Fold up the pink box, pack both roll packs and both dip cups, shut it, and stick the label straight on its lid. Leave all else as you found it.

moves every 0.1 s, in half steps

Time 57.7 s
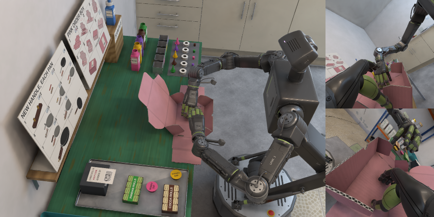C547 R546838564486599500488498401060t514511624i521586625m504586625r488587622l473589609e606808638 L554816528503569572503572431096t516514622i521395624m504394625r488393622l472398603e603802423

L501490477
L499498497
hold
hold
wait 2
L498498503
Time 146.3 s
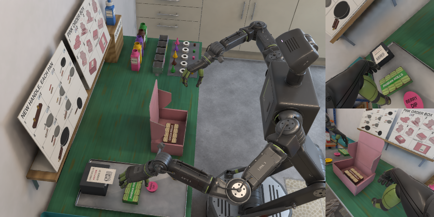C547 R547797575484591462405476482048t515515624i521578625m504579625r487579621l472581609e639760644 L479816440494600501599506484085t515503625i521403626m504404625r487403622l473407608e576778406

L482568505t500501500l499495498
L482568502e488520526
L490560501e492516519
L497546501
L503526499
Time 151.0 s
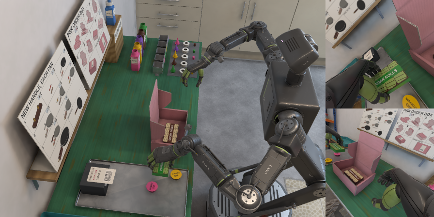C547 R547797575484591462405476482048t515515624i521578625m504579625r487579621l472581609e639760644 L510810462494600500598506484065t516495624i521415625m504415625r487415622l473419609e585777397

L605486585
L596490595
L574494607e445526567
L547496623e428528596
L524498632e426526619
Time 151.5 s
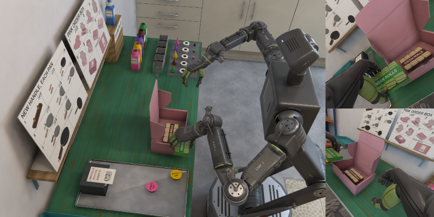C547 R547797575484591462405476482048t515515624i521578625m504579625r487579621l472581609e639760644 L531808488494600501599506484065t516495624i521415625m504415625r487415622l473419609e574783411

L508502634e435520627
L483508622
L448520602
L434546576502500501500
L448584543
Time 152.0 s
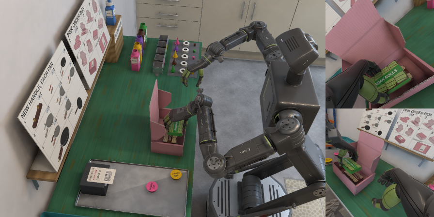C547 R547797576484591462405476482048t515515624i521578625m504579625r487579621l472581609e639760644 L523813519495600500599505484065t516495624i521415625m504415625r487415622l473419609e562787441

L474596519e516536513
L492574502e514528500
L499538497e509516497
L502514497
hold
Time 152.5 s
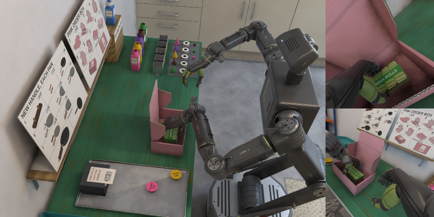C547 R547797576484591462405475482048t515515624i521578625m504579625r487579621l472581609e639760644 L519830522495600500599505484065t516495624i521415625m504415625r487415622l473419609e565793442

hold
hold
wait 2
L502498494
hold
hold
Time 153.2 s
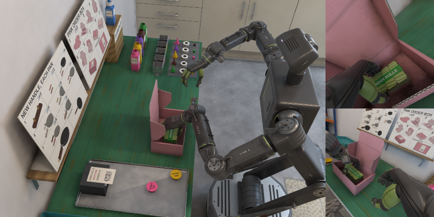C547 R547797576484591462405476482048t515515624i521578625m504579625r487579621l472581609e639760644 L519830522495600501599505484065t516495624i521415625m504415625r487415622l473419609e565793442

Lt499481499m501506499r501503500
hold
Lt499485499i499508500m501505499r500502500
Lt500494500i500503500m500502500r500501500
Lt500501500i500499500m499499500r499499500l500499500
Lt500503500i500497500m499497500r500497500l500497500
Lt500504500i500495500m500495500r500495500l500494500
Lt500505500i500492500m500493500r500492500l500489499
Lt500502500i500494500r500494500l500492499
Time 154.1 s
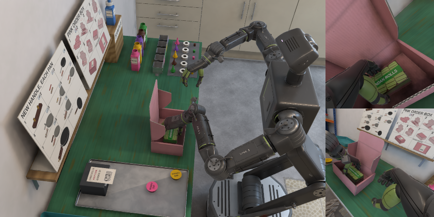C547 R547797576484591462405476482048t515515624i521578625m504579625r487579621l472581609e639760644 L519830522495600501599505484076t516500624i521409625m504410625r488409622l473411609e565793442

Li500497500m500497500
Lt500498500l500498499
hold
hold
hold
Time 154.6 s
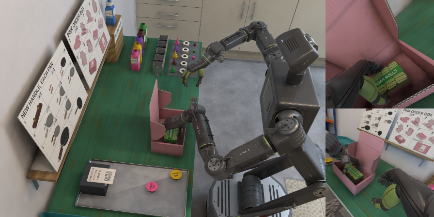C547 R547797576484591462405476482048t515515624i521578625m504579625r487579621l472581609e639760644 L519830522495600501599505484078t515500624i521406625m504407625r487406622l473409608e565793442

L501492498
L506450494
L514404490
L539400466
L564424439e500474448
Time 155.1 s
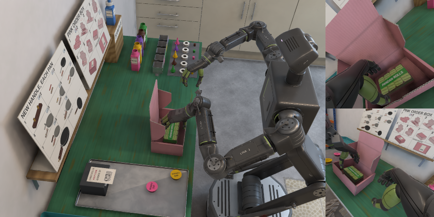C547 R547797576484591462405475482048t515515624i521578625m504579625r487579621l472581609e639760644 L525813517494600501599506484078t515500624i521406625m504407625r487406622l473409608e563788439

L563452410e516480417
L547470390
L522486381
L499496376
L488506375499502497500
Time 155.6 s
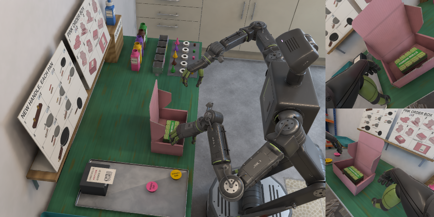C547 R547797575484591462405475482048t515515624i521578625m504579625r487579621l472581609e639760644 L532807487494600501598506484078t515500624i521406625m504407625r487406622l473409608e573783412

L485516376498506499500
L487530380500510500500
L491542389500514500500
L495530427500510500500
hold
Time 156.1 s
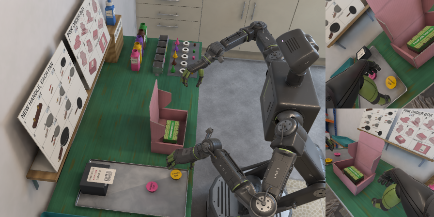C547 R547797575484591462405475482048t515515624i521578625m504579625r487579621l472581609e639760644 L529815461494600501597506475078t515500624i521406625m504407625r487406622l473409608e596775389

L501500498
hold
L502502501t500494500i500506500m500505500r500505500l499501501
L494524501
L486552503m500505500r500505500e495516508
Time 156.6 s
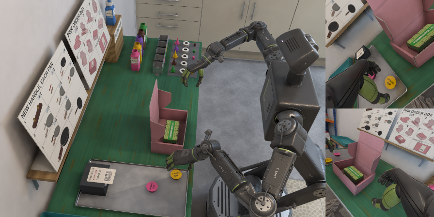C547 R547797575484591462405475482048t515515624i521578625m504579625r487579621l472581609e639760644 L527819462495600501597506475069t516495624i521412625m504411625r488410622l472410609e596776389

L482568502t500492500i500504500
L482570502t499499500i500501500
L492564502
L500554500
L503532499
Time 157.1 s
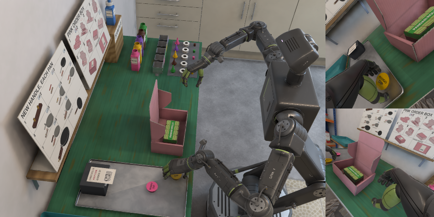C547 R547797575484591462405476482048t515515624i521578625m504579625r487579621l472581609e639760644 L524836462495600501597505475065t515493624i521413625m504413625r488412622l472410609e595782392

Lt500501500
L501498498
hold
Lt500495500i500505500m500505500r500505500l500504500
Li500506500l500505500
Lt500495500m500505500r500505500l500505500
Lt500495500i500505500m500505500r500505500l500505500
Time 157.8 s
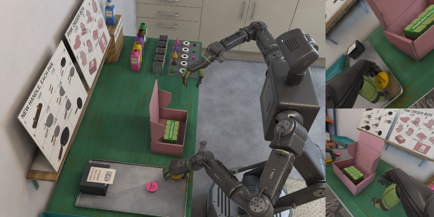C547 R547797575484591462405476482048t515515624i521578625m504579625r487579621l472581609e639760644 L524837462494600501597506476056t515489624i521418625m504417625r488417622l472415609e596783392

Lt500496500i500505500m500505500r500505500l500506500
Lt500496500i500505500m500505500r500505500l500505500
Lt500496500i500505500m500505500r500505500l500505500
Lt500496500i500505500m500505500r500505500l500505500
Lt500501500i500499500m500505500r500505500l500505500
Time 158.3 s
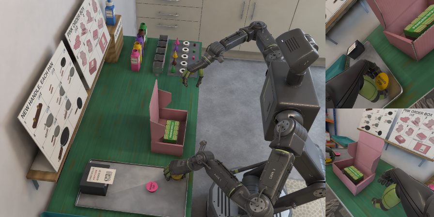C547 R547797575484591462405476482048t515515624i521578625m504579625r487579621l472581609e639760644 L524837462494600501597506476045t515485624i521424625m504425625r488424622l473424609e596783392

Lm500505500r500505500l500505500
Lm500505500r500505500l500505500
Lm500505500r500505500l500505500
Lt500496500i500501500m500501500r500502500l500501500
Lt501489499i500505500m500501499
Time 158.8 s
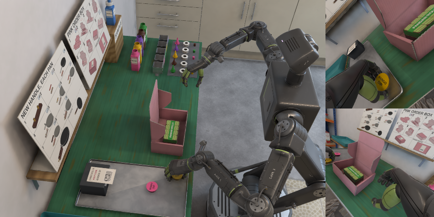C547 R547797575484591462405476482048t515515624i521578625m504579625r487579621l472581609e639760644 L524837462494600501597506476045t515487624i521423625m504430626r488432622l472430609e596783392

Lt501482497i500508499m500502498
Lt501483497i500508499m500505498
Lt500484497i499511498m501508498r500501500l500501500
Lt500491499i499508499m501507499r500502500l500502500
hold
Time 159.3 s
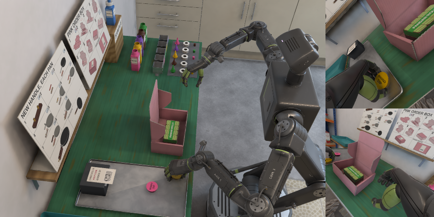C547 R547797575484591462405476482048t515515624i521578625m504579625r487579621l472581609e639760644 L524837462494600501597506476038t515481624i521425625m504430625r488432622l473430609e596783392

Lt500490499
Li500506499r500501500
hold
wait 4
L503494499
L506452499
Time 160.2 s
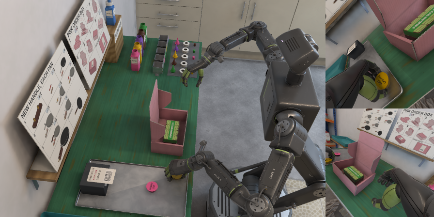C547 R547797575484591462405476482048t515515624i521578625m504579625r487579621l472581609e639760644 L524837462495600501597506476039t515482624i521426625m504431626r488434622l473431609e596783392

L510404499
L520384513500498500500t501486498i499506499
L529392533500496500500t501484497i499507499m500506498
L524420566500494500500t501483497i499508499m500507498e442500539
L517448599500492500500e413522575
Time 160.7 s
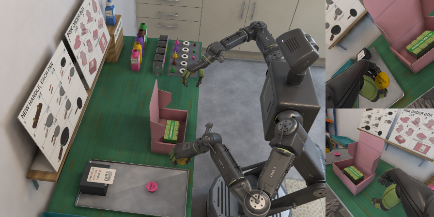C547 R547797575484591462405475482048t515515624i521578625m504579625r487579621l472581609e639760644 L529811469494600501597506478038t515481624i521426625m504430626r488434622l473431609e589777394

L514472619500492500500i500509498e405532598
L516488622
L519496622500498500500
L522498621500498500500
L515500620500498500500
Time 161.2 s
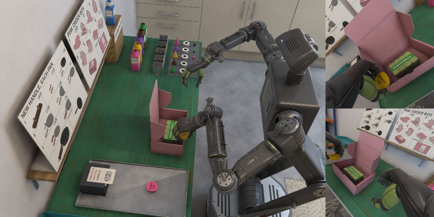C547 R546797576484591462405476482048t515515624i521578625m504579625r487579621l472581609e639760644 L533808499494600501598506482038t515481624i521426625m504431626r488434622l473431609e568786424

L507504619500498500500t500487498i500507499m500506498e459506621
L475510608t500488498i500506499e469496606
L445520593e481496588
L438546570t500486498i499507499e496508562
L450570544t501485497i499509499m501507498e507520538
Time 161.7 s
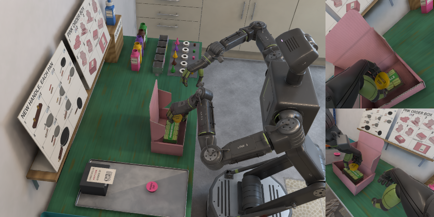C547 R547797576484591462405476482048t515515624i521578625m504579625r487579621l472581609e639760644 L525814530495600500599505484038t515481624i522426625m503431626r488434622l473431609e561786451

L471568519t501484497e511524516
L491546503
L500522496
hold
hold
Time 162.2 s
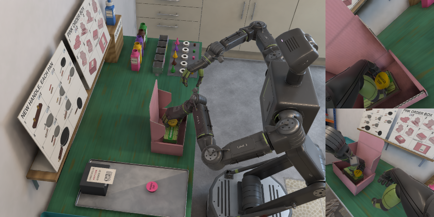C547 R547797576484591462405475482048t515515624i521578625m504579625r487579621l472581609e639760644 L521825533495600500598505484038t515481624i521426625m504430626r488434622l473431609e562790452

hold
Lt500491499i500505499m500504499
Lt500499500i500501500m500501500
Lt500502500i500498500m500498500r500498500l500498500
L501498498t500504500i500496500m500496500r500495500l500495500
Lt500508500i500491500m500489500r500486500l500486500
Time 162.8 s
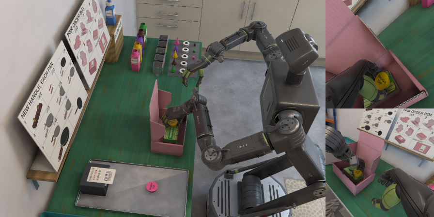C547 R547797576484591462405476482048t515515624i521578625m504579625r487579621l472581609e639760644 L521825533494600501598506484043t515484624i521423625m504428626r488432622l473429609e562791452

Lt500511500i500488500m500485499r500486500l501486500
Lt500507500i500493500m500489499r500487500
Lt500502500i500498500r500492500
Lr500496500l500498500
Ll499498500
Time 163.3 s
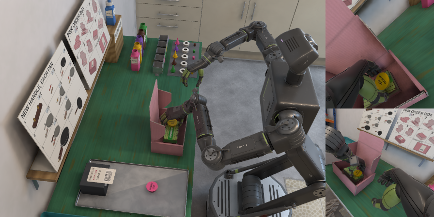C547 R547797576484591462405476482048t515515624i521578625m504579625r487579621l472581609e639760644 L521825533494600501598506484064t515493624i521414626m504414625r488415622l474415609e562791452

Ll499498500
Ll499498500
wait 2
L508476491
L523432479
L542412458
L565430430e498482444
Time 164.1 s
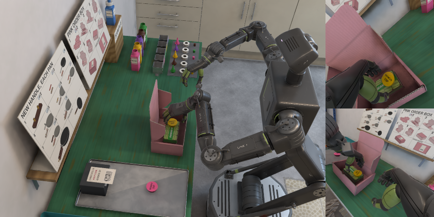C547 R547797576484591462405476482048t515515624i521578625m504579625r487579621l472581609e639760644 L526813529494600501598506483063t515492624i521414626m504414625r488414622l472412609e561787449

L563458403e510490418
L538476382e524494394
L512490372e538492379
L493496367e552486376
L483500368e563478377
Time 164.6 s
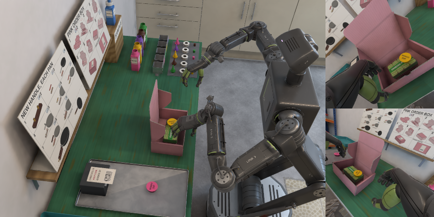C547 R547797576484591462405475482048t515515624i521578625m504579625r487579621l472581609e639760644 L533807498494600501598506483063t515492624i521414626m504414625r488414622l472412609e569785420

L476500372
L462504378
L445512383498504499500
L429518392498506499500
L419520400500506500500
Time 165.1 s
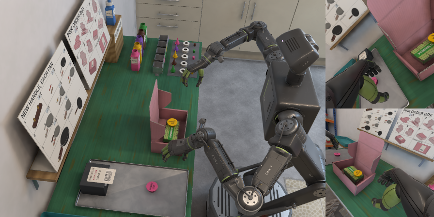C547 R547797575484591462405475482048t515515624i521578625m504579625r487579621l472581609e639760644 L521810466495600500598505481063t515492624i521414626m504414625r488414622l472412609e587777396

L414522404502508501500
L414522404499508502500
L433518423499506502500
L466506461
hold
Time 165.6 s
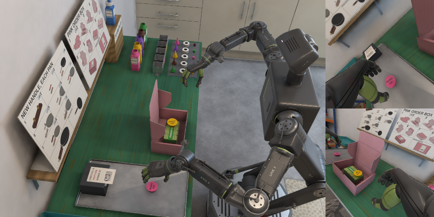C547 R546797575484591462405476482048t515515624i521578625m504579625r487579621l472581609e639760644 L502815445495600501597505475063t515492624i521414626m504414625r488414622l472412609e590775393

hold
hold
hold
L502500501
L502500504
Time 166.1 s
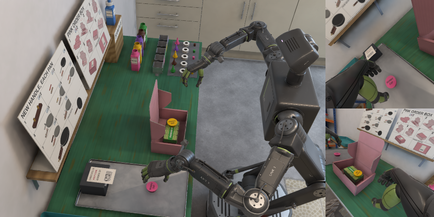C547 R547797575484591462405476482048t515515624i521578625m504579625r487579621l472581609e639760644 L502815446495600501597506475063t515492624i521414626m504414625r488414622l472412609e590775393

L502500504
hold
hold
L493528503t500502500i500499500m500498500r500498500l500498500
L484558506e489516514
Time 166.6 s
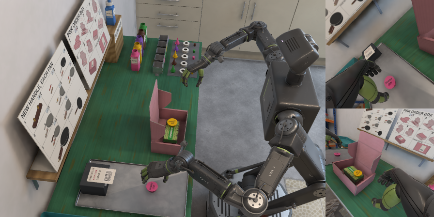C547 R547797575484591462405475482048t515515624i521578625m504579625r487579621l472581609e639760644 L501820447495600501597505475064t515493624i521414626m504413625r488413622l472410609e589777394

L481570507e488524518
L482566502e490528520
L492562502
L500552500
L503528499
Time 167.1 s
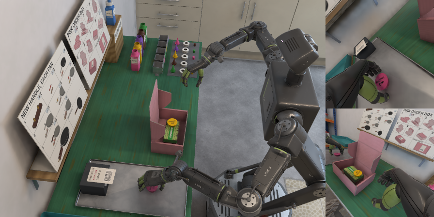C547 R547797575484591462405476482048t515515624i521578625m504579625r487579621l472581609e639760644 L497836447495600501597505475066t515494624i521413626m504412625r488413622l472410609e587783398

L503508499
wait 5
L501496498
hold
hold
hold
Lt500495500i500504500m500505500r500505500l500504500
hold
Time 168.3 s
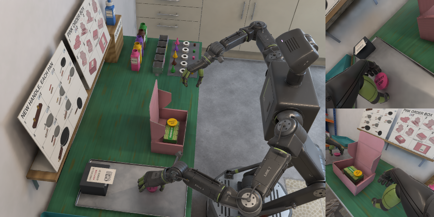C547 R547797575484591462405476482048t515515624i521578625m504579625r487579621l472581609e639760644 L497837447495600501597505475064t515493624i521414626m504413625r488413622l472411609e588783398

Lt500495500i500504500m500505500r500505500l500504500
Lt500495500i500505500m500505500r500505500l500504500
Li500505500m500505500r500505500l500505500
Lt500496500i500505500m500505500r500505500l500505500
Lt500496500i500505500m500505500r500505500l500504500
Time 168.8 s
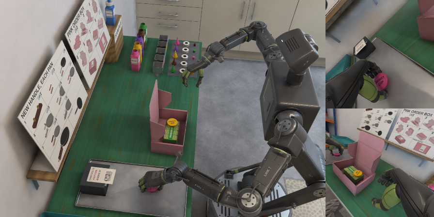C547 R547797575484591462405476482048t515515624i521578625m504579625r487579621l472581609e639760644 L497837447495600501597505475049t515486624i521422626m504422625r488422622l472419609e588783398

Lt500496500i500506500m500505500r500505500l500505500
Lt500501500i500506500m500505500r500505500l500505500
Lt500497500i500502500m501500500r500504500l500506500
Lt501489499i499503499m500500499r500503500
Lt501481497i499506498m500501499l500502500
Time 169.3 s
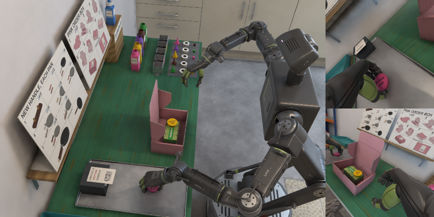C547 R547797575484591462405476482048t515515624i521578625m504579625r487579621l472581609e639760644 L497837447495600501597505475045t515484625i521425626m504425625r488429622l472427609e588783398

Lt501482497i499508498m500504499
Lt501484497i500512498m500507499r500502500l500502500
hold
Lr500502500
hold
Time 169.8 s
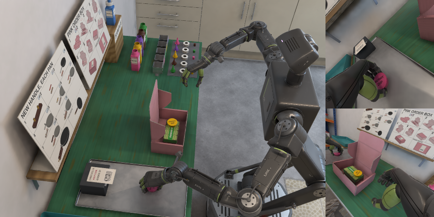C547 R547797575484591462405476482048t515515624i521578625m504579625r487579621l472581609e639760644 L497837447495600501597505475040t515480624i521426625m504426625r488431622l472429609e588783398

hold
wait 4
L503472499
L508424498
L523392505
L542394516500498500500
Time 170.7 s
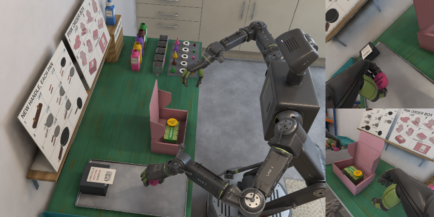C547 R547797575484591462405476482048t515515624i521578625m504579625r487579621l472581609e639760644 L501821448494600501597506475040t515480624i521426625m504426625r488432622l473429609e588779395

L561420535
L574450562501496498500
L581472581501496498500e492498505
L584480588500496500500
L580482590500494500500
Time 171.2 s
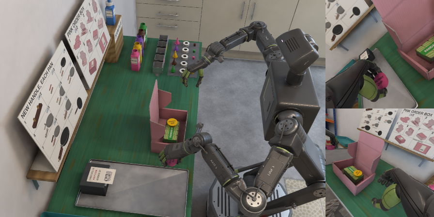C547 R547797575484591462405476482048t515515624i521578625m504579625r487579621l472581609e639760644 L521810466494600501598506479040t515480624i522426625m504426625r488432622l472429609e588776394

L573484597
L559488605501496498500
L540494612e429530592
L520498616500498500500e427524605
L509500618500498500500e433518614
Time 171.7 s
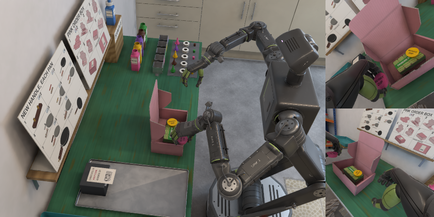C547 R547797576484591462405476482048t515515624i521578625m504579625r487579621l472581609e639760644 L532808496494600501598506483040t515480624i522426625m504426625r488432622l473429609e572784414

L488506611500498500500
L454514597
L439536575
L443564551
L464570527
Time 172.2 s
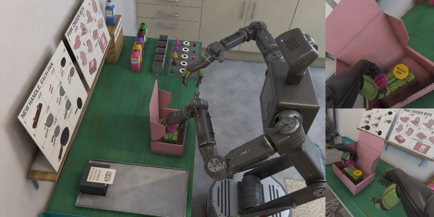C547 R547797576484591462405476482048t515515624i521578625m504579625r487579621l472581609e639760644 L521816517495600500599505484040t515480624i522426625m504426625r488432622l473429609e563788438

L486556507
L498532499
L502512497
hold
hold
hold
